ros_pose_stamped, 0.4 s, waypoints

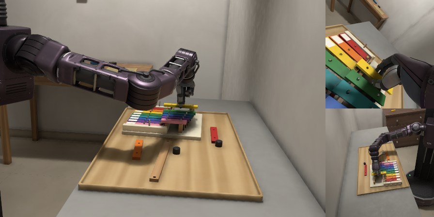R 520 -366 78, 1 -1 -100, 88 48 0, 18, tips 14 23 104, 21 54 106, 5 53 105, -9 33 51, -18 35 43. Base. Camera -532 -981 401, 80 53 -27, 56 -83 4
pose: {position: {x: 0.5199, y: -0.3665, z: 0.0780}, orientation: {x: 0.510, y: 0.860, z: -0.003, w: 0.007}}
gripper: {position: 0.0176}
thumb: {thumb_x: 0.0136, thumb_y: 0.0233, thumb_z: 0.1043}
index: {index_x: 0.0207, index_y: 0.0537, index_z: 0.1057}
middle: {middle_x: 0.0051, middle_y: 0.0533, middle_z: 0.1054}
ring: {ring_x: -0.0087, ring_y: 0.0329, ring_z: 0.0507}
little: {little_x: -0.0183, little_y: 0.0348, little_z: 0.0426}
base: {forward: 0.0000, left: 0.0000, turn_left: 0.000}

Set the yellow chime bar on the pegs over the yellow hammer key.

pose: {position: {x: 0.5193, y: -0.3669, z: 0.0710}, orientation: {x: 0.510, y: 0.860, z: -0.002, w: 0.007}}
gripper: {position: 0.0026}
thumb: {thumb_x: 0.0144, thumb_y: 0.0345, thumb_z: 0.1013}
index: {index_x: 0.0196, index_y: 0.0478, index_z: 0.1042}
middle: {middle_x: 0.0049, middle_y: 0.0478, middle_z: 0.1035}
ring: {ring_x: -0.0089, ring_y: 0.0336, ring_z: 0.0504}
little: {little_x: -0.0180, little_y: 0.0348, little_z: 0.0424}
base: {forward: -0.0001, left: 0.0000, turn_left: 0.000}
